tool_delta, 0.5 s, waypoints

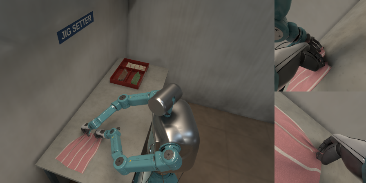R -345 1280 897, -1 100 2, -85 -2 52, 3, tips 18 45 117, 20 60 122, 5 67 122. L -234 1262 853, -27 96 12, 88 29 -36, 0, tips 15 -43 122, 20 -56 125, 4 -53 124. Base. Camera 1292, 4 66 75, 100 -6 0

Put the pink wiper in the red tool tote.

R500497501500500500531t497478507i501511504m499504504 L500500500500500500501t502482492i499513495m500505497
